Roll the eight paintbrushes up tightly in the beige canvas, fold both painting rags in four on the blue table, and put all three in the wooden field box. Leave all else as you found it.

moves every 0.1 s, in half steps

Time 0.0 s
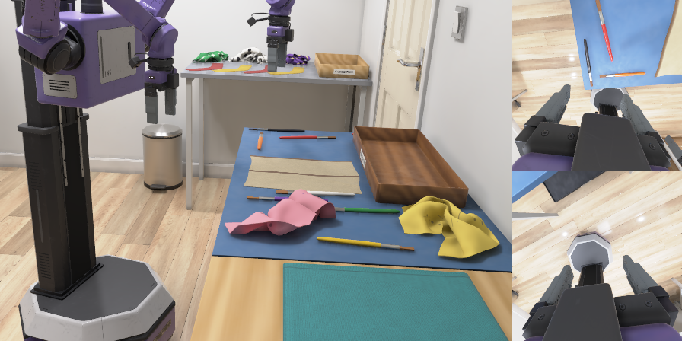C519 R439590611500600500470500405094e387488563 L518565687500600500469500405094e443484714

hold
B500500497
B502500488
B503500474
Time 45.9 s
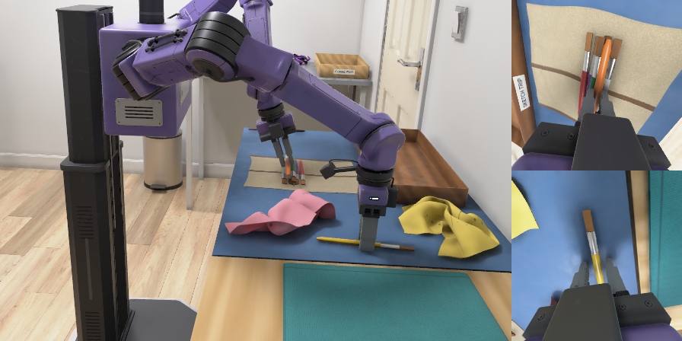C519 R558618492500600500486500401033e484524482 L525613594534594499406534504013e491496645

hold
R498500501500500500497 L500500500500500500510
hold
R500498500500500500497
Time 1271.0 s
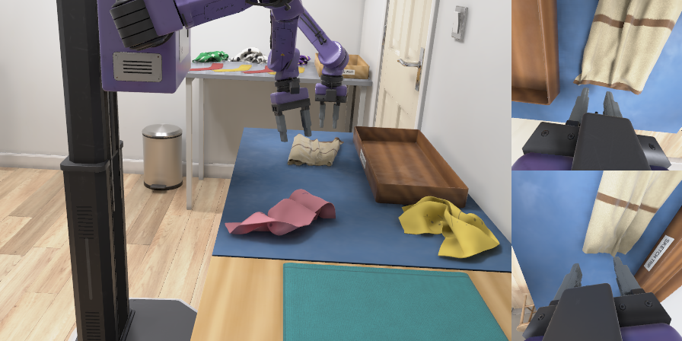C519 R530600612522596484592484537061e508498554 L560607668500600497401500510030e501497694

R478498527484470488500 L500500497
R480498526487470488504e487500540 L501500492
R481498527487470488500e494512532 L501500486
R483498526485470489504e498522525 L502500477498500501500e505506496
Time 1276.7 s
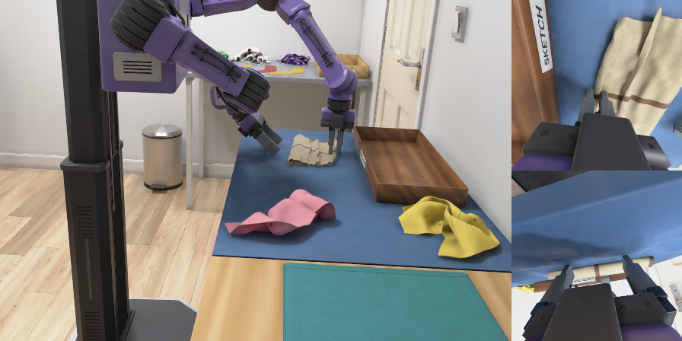C519 R520616641574567492510500599092e496559565 L562618638500600499401500515009e511506672

hold
L497502500500500500497
L497502500
L497502500500500500497
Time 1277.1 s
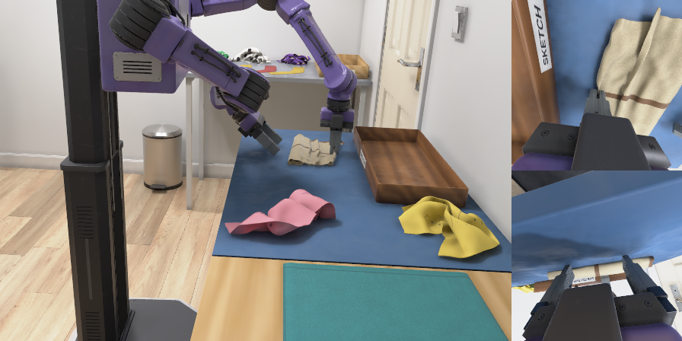C519 R520616641574567492510500599092e496559565 L562618638500600499401500515003e511506672

hold
hold
L497502500500500500504
hold
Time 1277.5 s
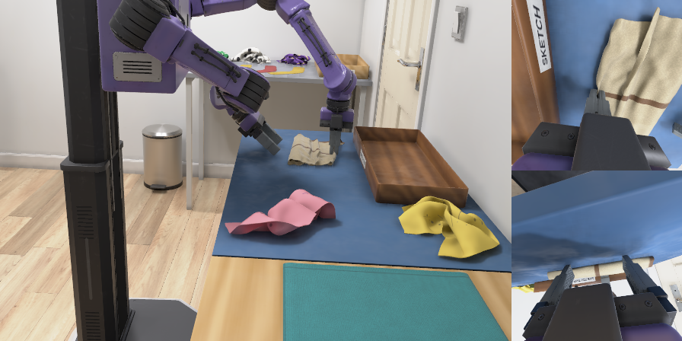C519 R520616641574567492510500599092e496559565 L562618638500600499401500515003e511506672

hold
L500502500
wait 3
L500500500501500502500
L500496500
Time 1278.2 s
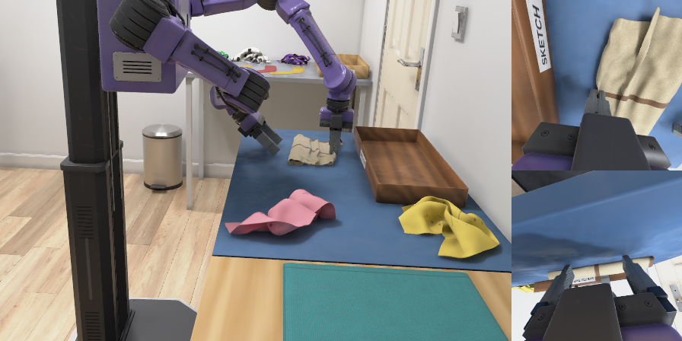C519 R520616641574567492510500599092e496559565 L561618638500600500401500515003e511506672

L500492500500500503500
L499484498501498504500
L497480500500498506500
L497476500501498507500
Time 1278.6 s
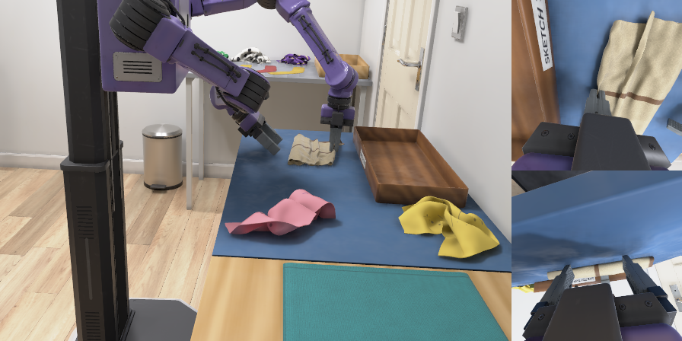C519 R520616641574567492510500599092e496559565 L561616638498600500401498514003e511505672

L496474501501498507500
L496474501501498507500
L493474501499498508500
L490474501499498508500
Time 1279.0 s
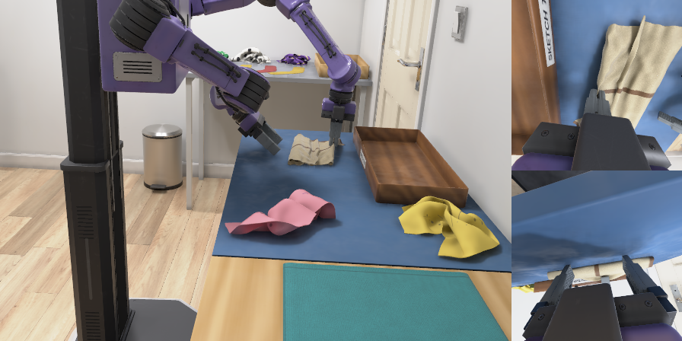C519 R520616641574567492510500599092e496559565 L560612638493600500401493513003e510503673

L487476501501498510500
L487476501
L487476501501498507500
L486476502501498507500
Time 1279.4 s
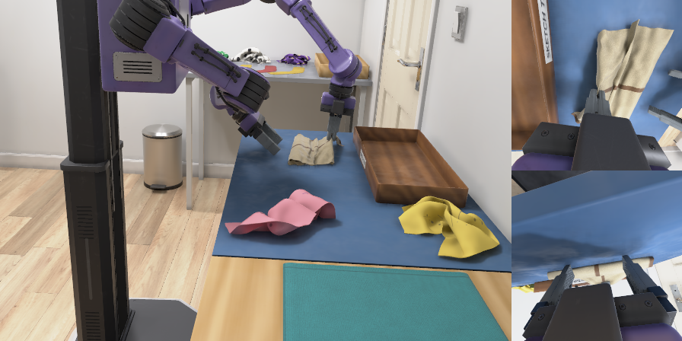C519 R520616641574567492510500599092e496559565 L559608638490599500401490512003e509501673

L486478502501498510500
L484478503
L483478502501498507500
L483478502501500507500
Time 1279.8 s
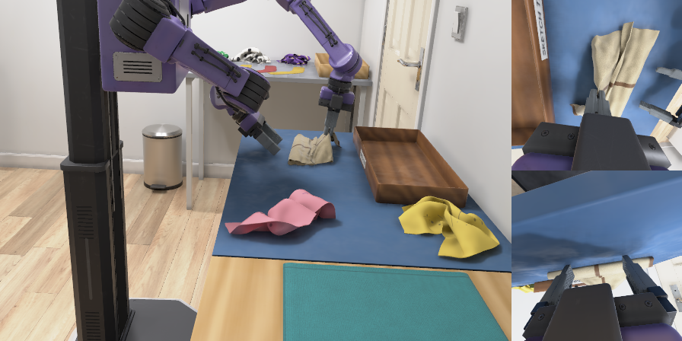C519 R520616641574567492510500599092e496559565 L556604638485599500402485511003e508498674

L480478501501500510500
L483478502501500510500
L483480502501500510500
L486484502
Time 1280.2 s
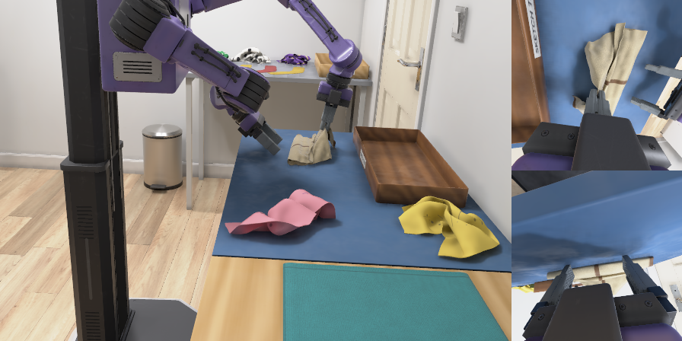C519 R520616641574567492510500599092e496559565 L553600639480598501403480511003e508496675

L490488501500500506500
L493492501
L497496500500500503500
L497498500
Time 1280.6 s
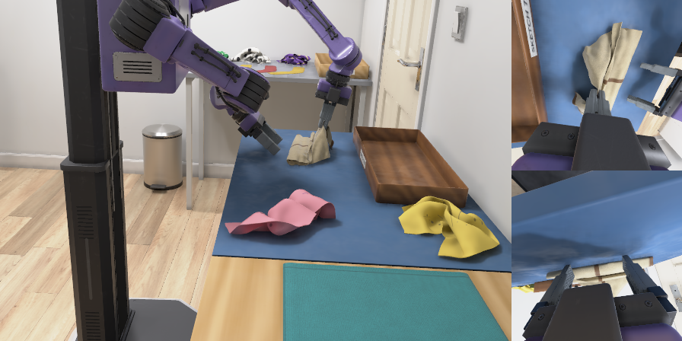C519 R520616641574567492510500599092e496559565 L552599639478597500403478511003e507496676

hold
hold
hold
hold
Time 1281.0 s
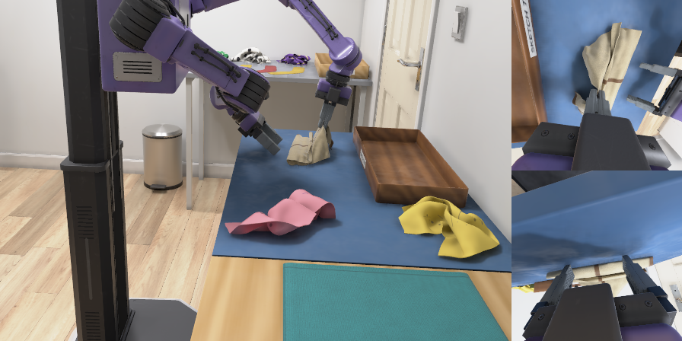C519 R520616641574567492510500599092e496559565 L551599639478597501403478511003e507496675

hold
hold
hold
hold
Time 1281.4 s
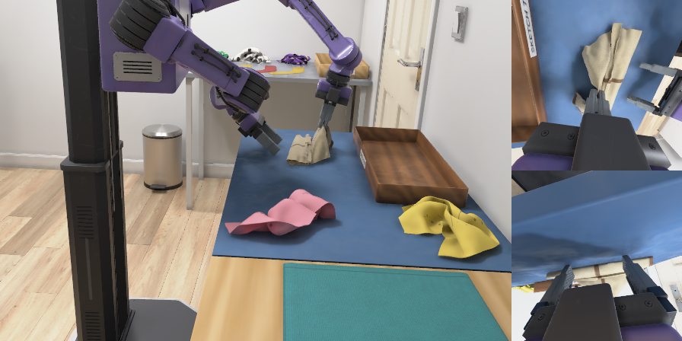C519 R520616641574567492510500599092e496559565 L551599639478597501403478511003e507496675

hold
hold
hold
L500498500e500504506
L497496500501500502500
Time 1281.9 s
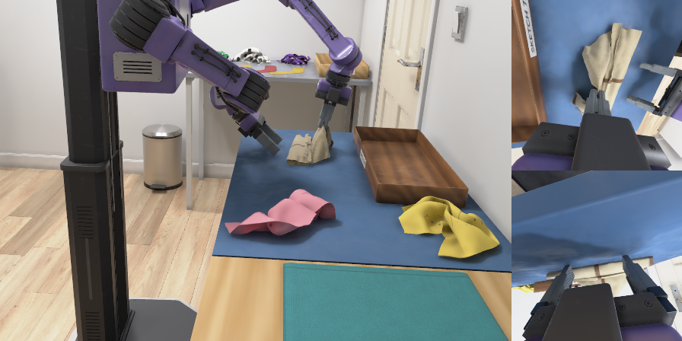C519 R520616641574567492510500599092e496559565 L551599639478597501403478511003e507496676

L496492501
L493490501500500503500
L492488499500500503500
L490488501500500506500
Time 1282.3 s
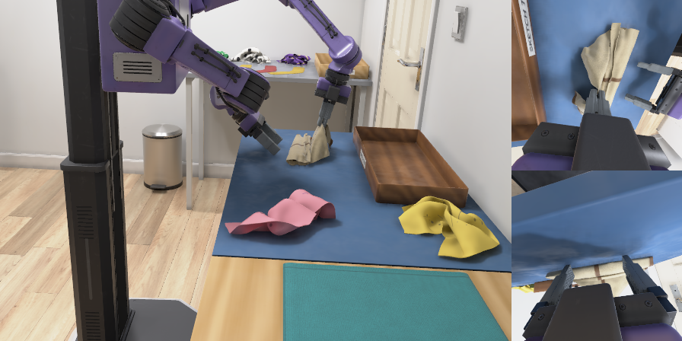C519 R520616641574567492510500599092e496559565 L550598639476597501403477511003e507495676

L490488501
L490490501501500504500
L490490501501500504500
L490490501
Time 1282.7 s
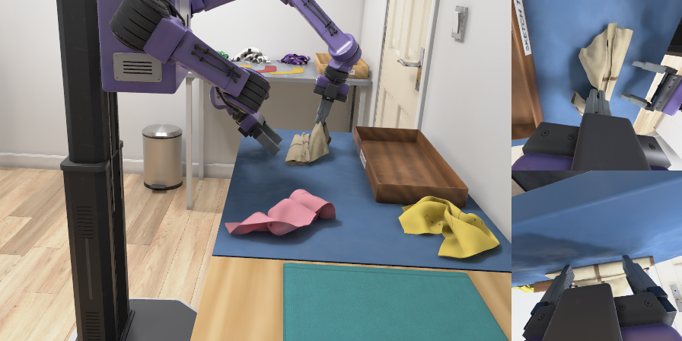C519 R520616641574567492510500599092e496559565 L549596639474597501404474511003e506494677

L490488501500500503500
L490488501500500503500
hold
L496494501
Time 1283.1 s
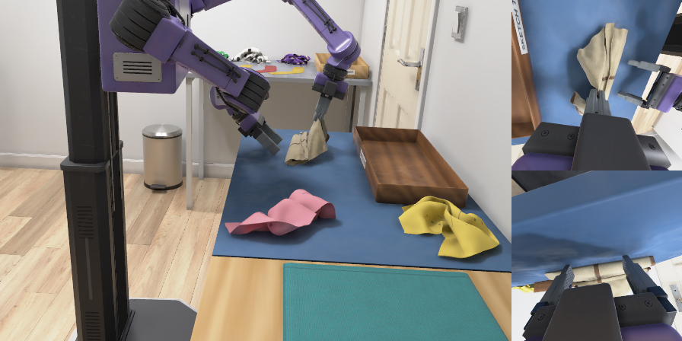C519 R520616641574567492510500599092e496559565 L547594639473596501404473511003e506493677

L497496500
hold
hold
hold
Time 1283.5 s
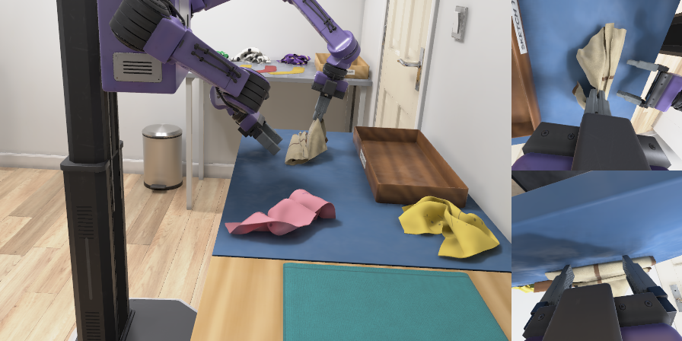C519 R520616641574567492510500599092e496559565 L547594639473596501404473511003e505492677

hold
hold
hold
hold
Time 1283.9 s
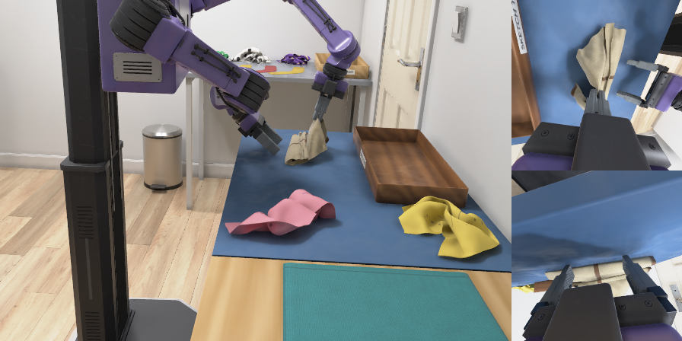C519 R520616641574567492510500599092e496559565 L547594639473596501404473511003e505492677

hold
hold
hold
hold
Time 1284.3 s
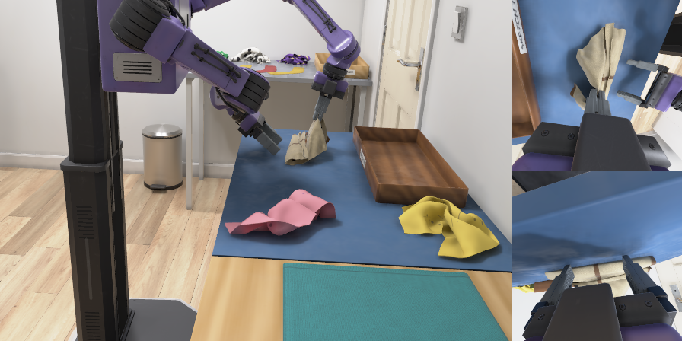C519 R520616641574567492510500599092e496559565 L547594639473596501404473511003e505492677

hold
hold
hold
hold
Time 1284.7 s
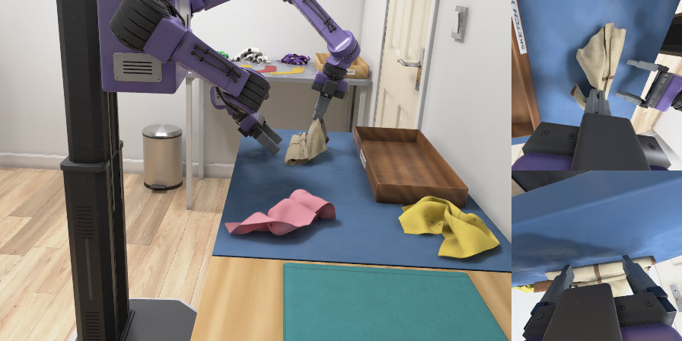C519 R520616641574567492510500599092e496559565 L547594639473596501404473511003e505492677

hold
hold
hold
hold
hold
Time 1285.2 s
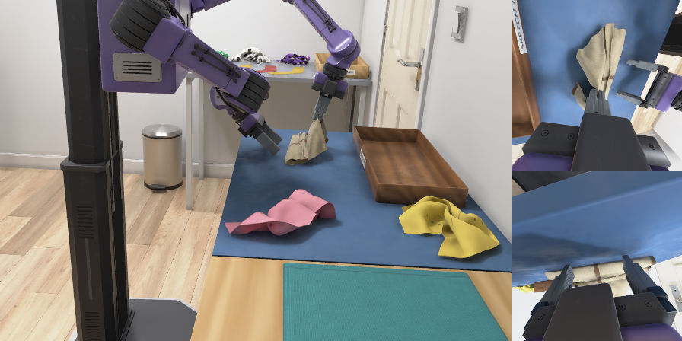C519 R520616641574567492510500599092e496559565 L547594639473596501404473511003e505492677

L502502499
L504504499500500503500
L510508499
L514512498500500506500
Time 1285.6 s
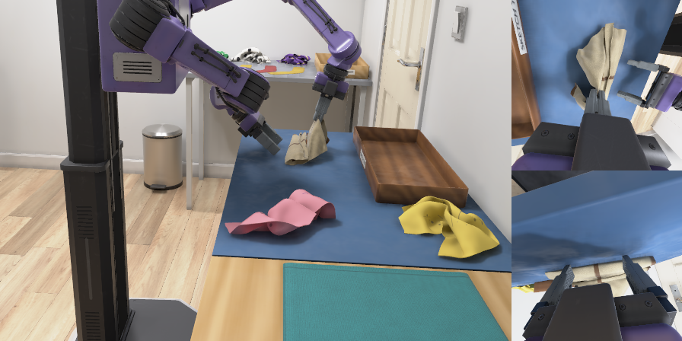C519 R520616641574567492510500599092e496559565 L548594639472596501405472511003e506494677

L517516498501500507500
L519518497501500507500
L519518497501500507500
L516518497501500507500
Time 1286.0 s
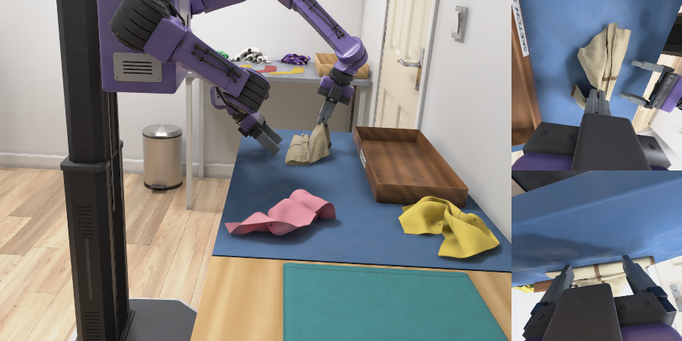C519 R520616641574567492510500599092e496559565 L550597639468595501406468511003e508499674

L516518497501500507500
L517518498500500506500
L517520498500500506500
L517520498500500506500
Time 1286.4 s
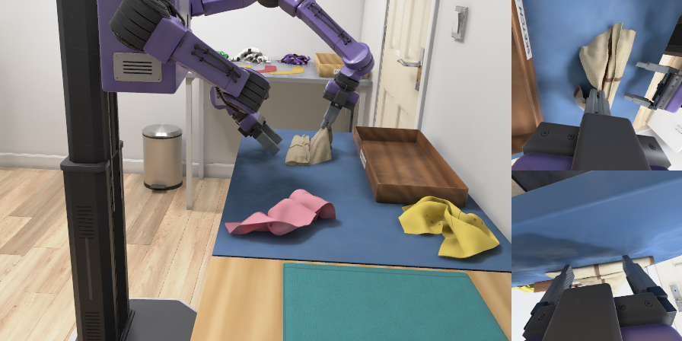C519 R520616641574567492510500599092e496559565 L554600639464593501407464511003e511504671

L514520498501500507500
L511520498501500507500
L509516498
L507512499500500503500
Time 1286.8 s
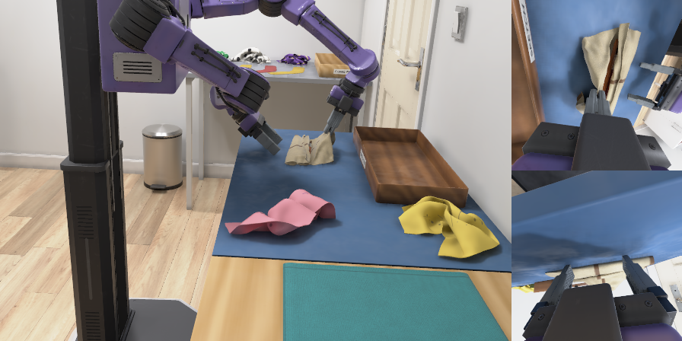C519 R520616641574567492510500599092e496559565 L556603638460592502409460511003e512510668

L504506499
hold
hold
hold
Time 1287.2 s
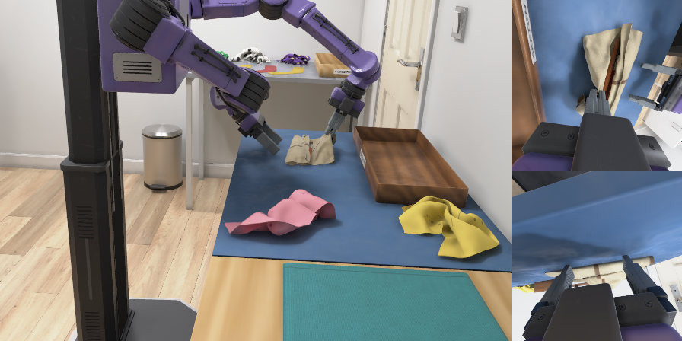C519 R520616641574567492510500599092e496559565 L556604638460592501409460511003e512512667

R500492500
R500484500500500500496 L500500500501500502500
R503468500e503498495 L500500500500500503500
R508456501503504500495e505498493 L500500500501500504500
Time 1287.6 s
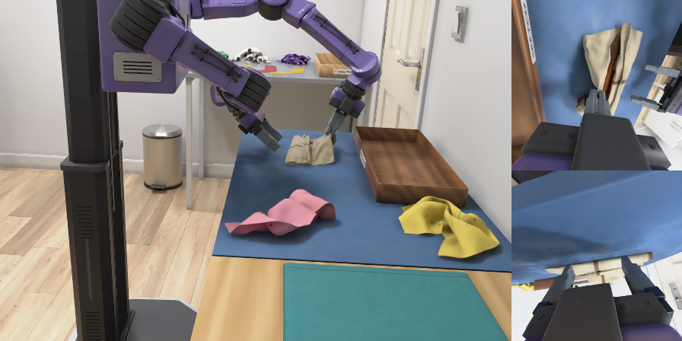C519 R521612641574567492510500599083e496558564 L556605638459591502409459510003e512512667

R508458501508512503500e500500494
R510466502517520504495e499504498 L500500500501500504500
R510476502524528506500 L500500500500500506500
R511480501527532506495 L500500500501500507500
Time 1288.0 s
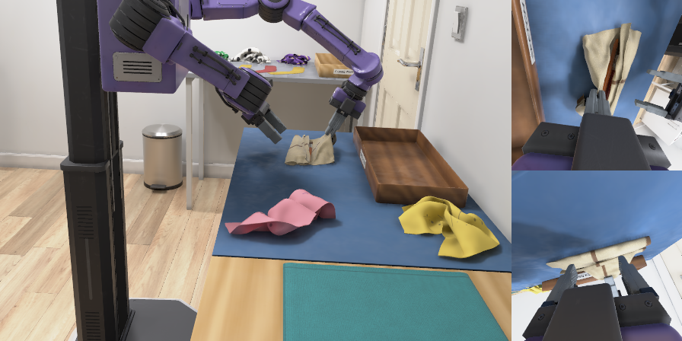C519 R522607641571570490522490597073e496559564 L556605638456590502411456510003e513514666

R514482501528534508500 L500500500501500507500
R514482501528534508495 L502500499501500507500
R515484502528534508500e493508501 L502500499500500506500
R515486502528534508495e492510499 L500502500500500506500
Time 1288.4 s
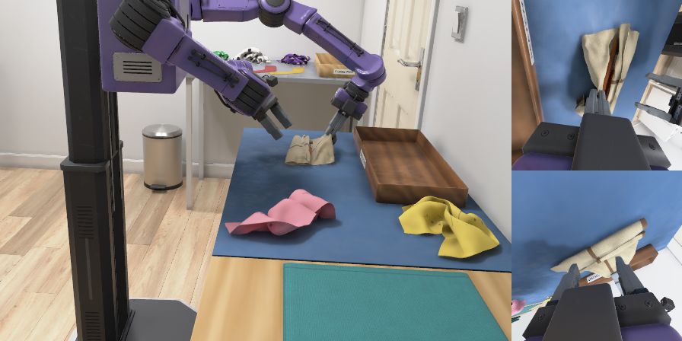C519 R525604641565575489542477588063e496559564 L557605638453588502412453510003e513517664

R515490502528534508500e492510499 L500502500500500506500
R517492501528534508495e494506500 L500500500501500507500
R517494501528534508500e496506498 L500500500501500507500
R517496501528534508495 L500500500501500507500
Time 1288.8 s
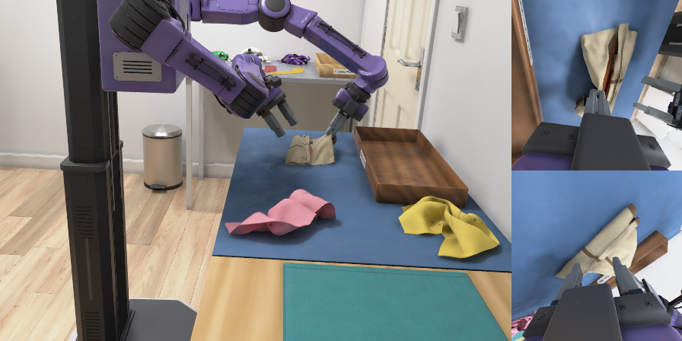C519 R528602642559580489560466573053e494561564 L557605638450586502414450510003e513520662

R518498503528534508500 L500502500501500507500
R518498503528534508495
R518500503528534508500 L500500500500500506500
R517502501529534506495e498508494 L499500498500500506500
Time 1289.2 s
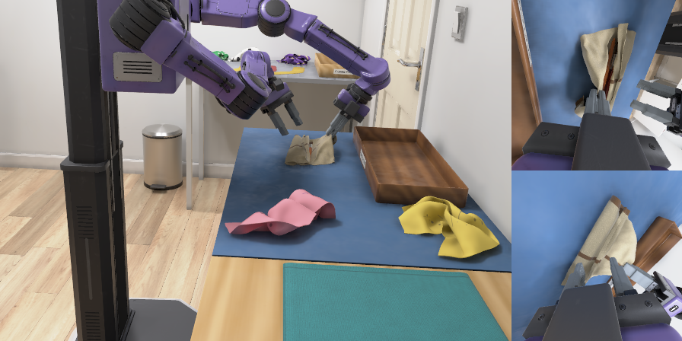C519 R531602642553584491574459553043e494561564 L557605638447585502416447510003e513523660

R517504501529534506500e495510494 L499500498501500507500
R517506501529534506495e493510492 L500500500501500507500
R517506501528534508500e496508493 L500500500501500507500
R517508501528534508495e498508491 L500500500501500507500
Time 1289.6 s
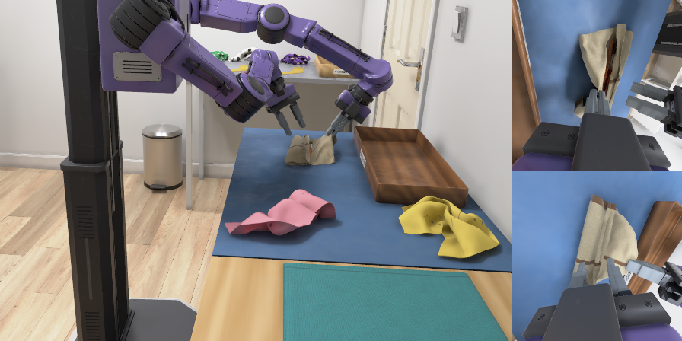C519 R533603642549587495583455532038e493563563 L557605638444583502418444510003e512528657

R514510501528534508500e496510490
R514510501528532508495e495510488 L500502500500500506500
R511512501528532508500 L500500500
R511510501527530506496
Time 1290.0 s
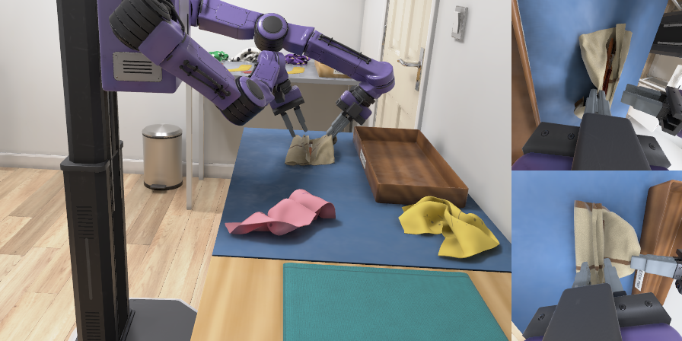C519 R536605643543590501590457505024e493564561 L557605638441581502420441510003e511534653

R508510501522526504500
R506508500518520506500 L498500501501500502500
R504510502511512504500
R504510499507506502500
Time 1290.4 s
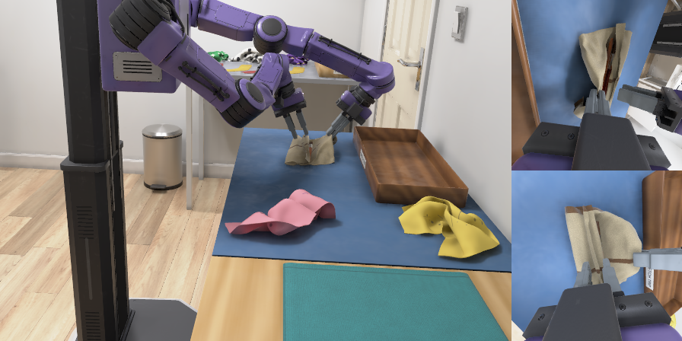C519 R537607643541591505591459491024e493565559 L557605638441581502420441510003e511536651

R504508499 L499500498
R502504499
hold
hold
R500500500
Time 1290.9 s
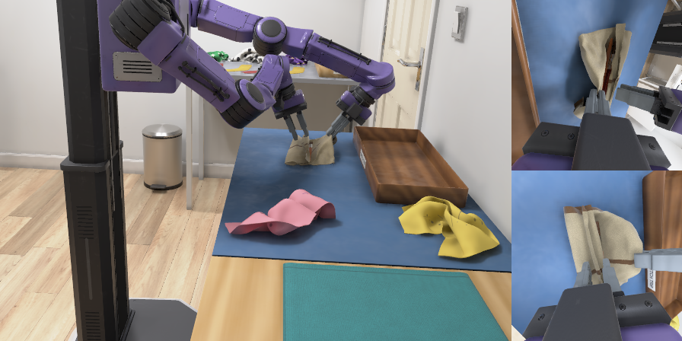C519 R537608643541591506591460490024e493565559 L557605638441580503420441510003e510537651

hold
R500500500498502501500
R500500500498502504500
R500502500498502507497
R503504500498500510500
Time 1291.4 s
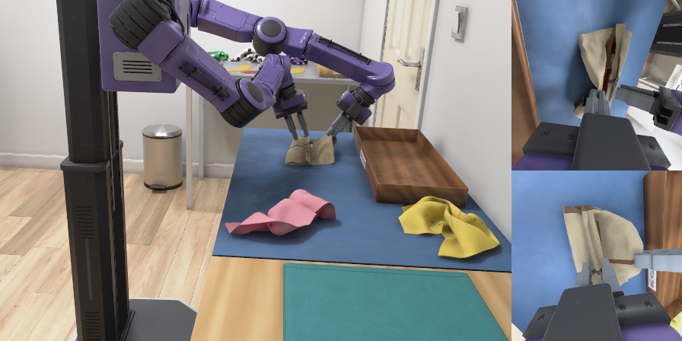C519 R538608643539592504592461489021e493565560 L557605638441580503420441510003e510537650

R504506499499500511500e496500511
R506508500499500511500
R506512498499502514500
R504512499499502514500
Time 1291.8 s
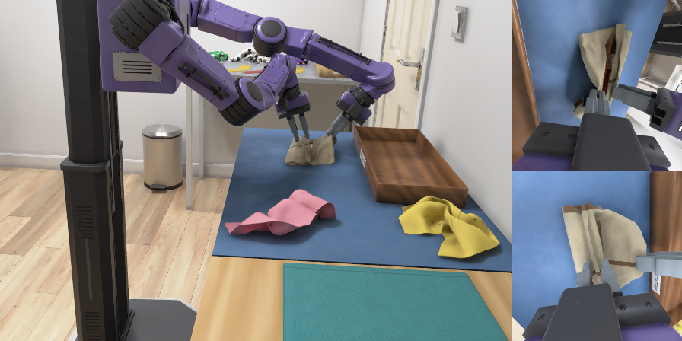C519 R538609643533594504594468490021e492565562 L557605638441580503420441510003e510537651

R504512499498500513497
R503512500498500510500
hold
R502504499500500503500
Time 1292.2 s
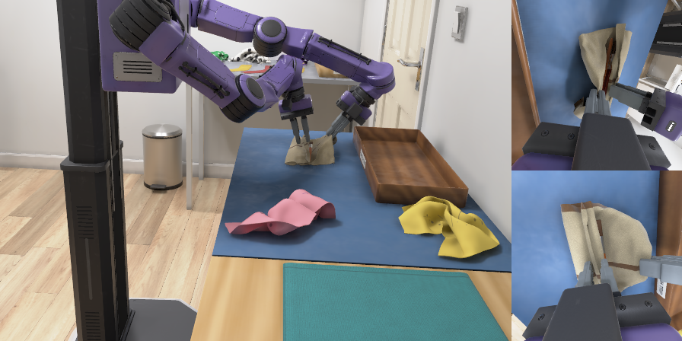C519 R539611643527596502596473490018e493563564 L557605638441580503420441510003e510537651

hold
R500500500
hold
hold
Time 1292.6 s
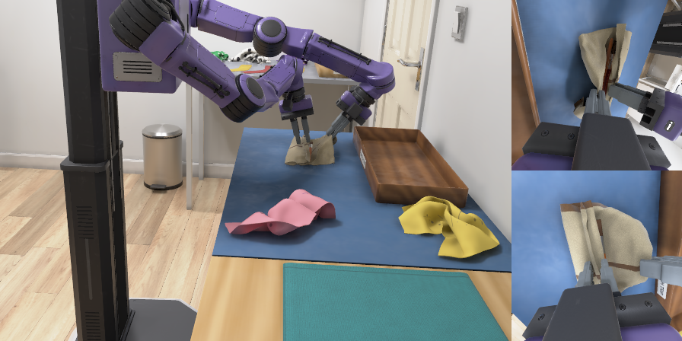C519 R539612642526596502596474490018e493563564 L557605638441580503420441510003e510537651

hold
hold
R500500500500500500496
hold
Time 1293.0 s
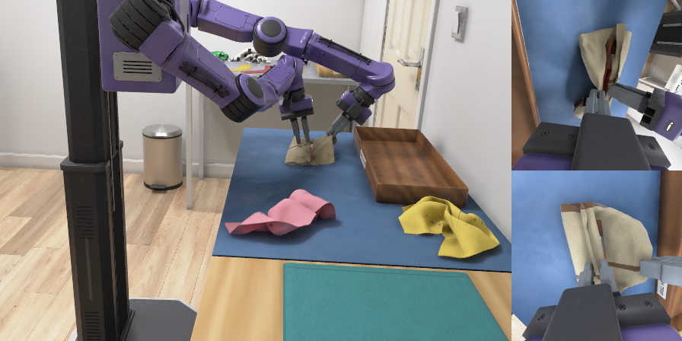C519 R539612643526596502596474490014e493563564 L557605638441580503420441510003e510537651

hold
hold
hold
hold
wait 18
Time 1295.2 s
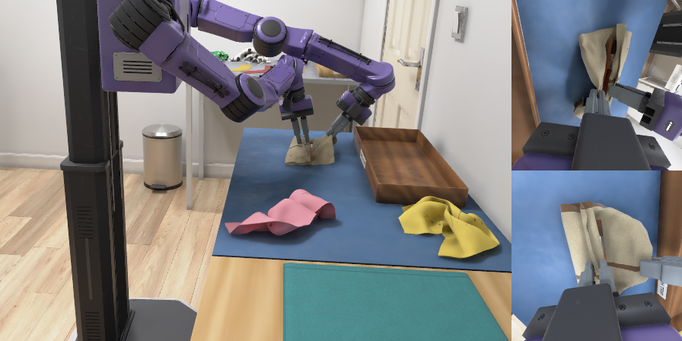C519 R539612643526596502596474490014e493563564 L557605638441580503420441510003e510537651

hold
hold
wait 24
R500502500500500500496
hold
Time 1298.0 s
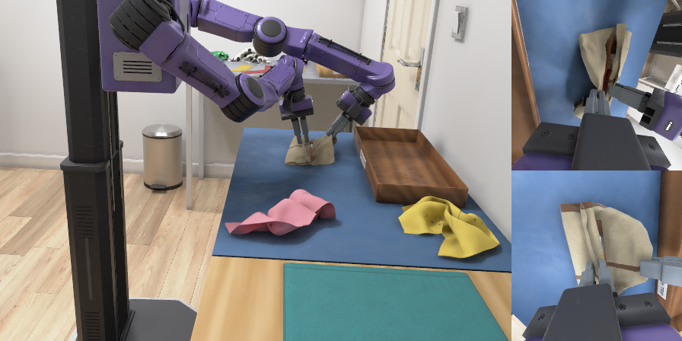C519 R539612643526596502596474490012e493563564 L557605638441580503420441510003e510537651

R500502500500500500497
hold
hold
hold
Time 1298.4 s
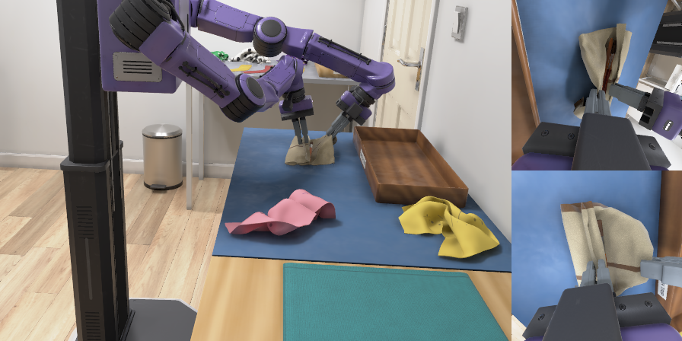C519 R539612643526596502596474490008e493563564 L557605638441580503420441510003e510537651

R500500500500500500497
hold
R500502500500500500497
hold
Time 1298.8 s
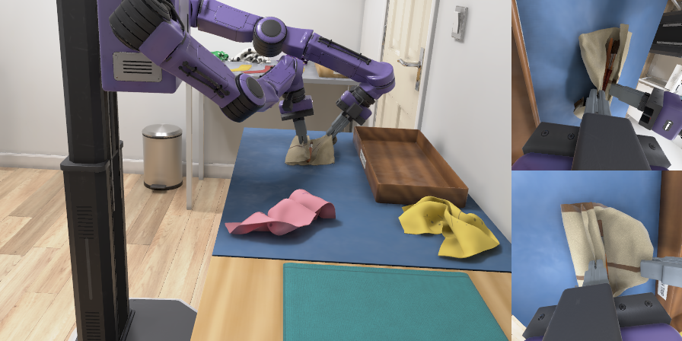C519 R539612643526596502596474490002e493563564 L557605638441580503420441510003e510537651

hold
R499502498500500500506
hold
hold
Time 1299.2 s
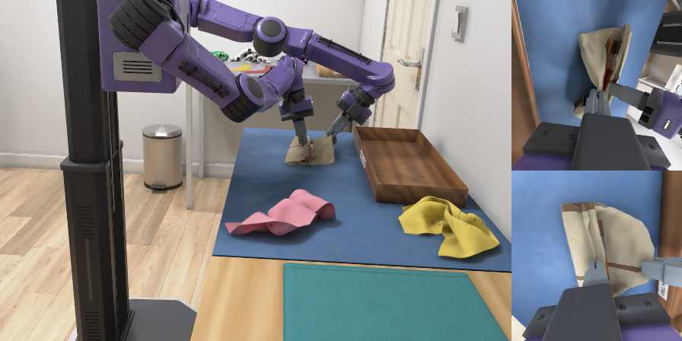C519 R539612643526596502596474490002e493563564 L557605638441580503420441510003e510537651

R500500500
hold
hold
hold
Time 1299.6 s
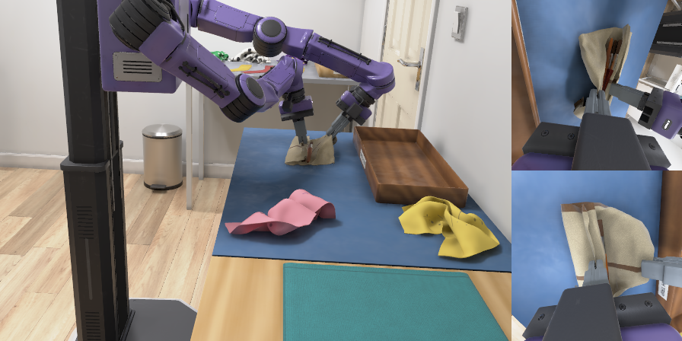C519 R539612643526596502596474490002e493563564 L557605638441580503420441510003e510537651

hold
hold
hold
hold
R500498500
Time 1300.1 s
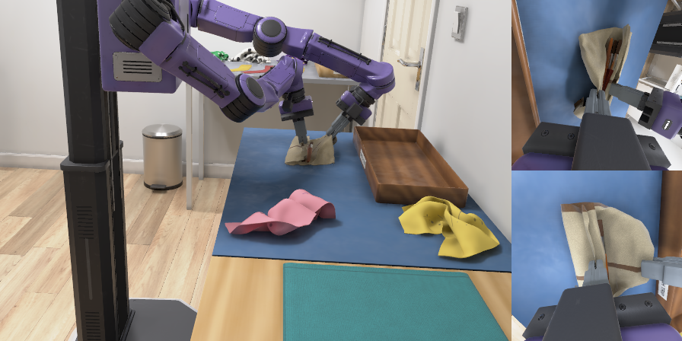C519 R539612643526596502596474490002e493563564 L557605638441580503420441510003e510537651

R500496500502500499500
R500490500505500496500
R502488499505498493500
R502486499505498493500
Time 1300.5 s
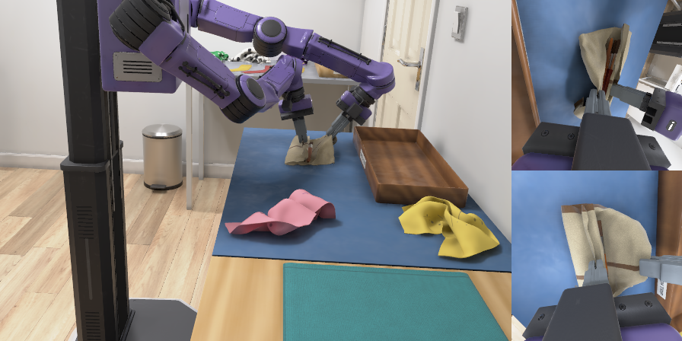C519 R539611643528596504596472489002e493564562 L557605638441580503420441510003e510537651

R503484500505498490500
R504484499505498490500
R506486498505498490500
R509488498506498492500e500508484
